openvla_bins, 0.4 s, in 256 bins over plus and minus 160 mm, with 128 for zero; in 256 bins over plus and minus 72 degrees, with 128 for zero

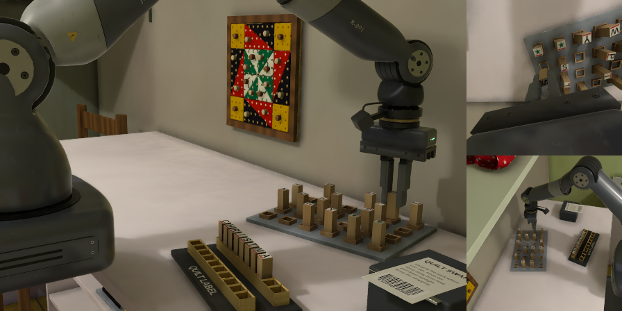R 268 70 933, 0 98 22, -76 -14 64, 15. Base. Camera 351, 1 -98 -21

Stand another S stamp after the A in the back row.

107 115 103 128 156 135 0 128 128 128
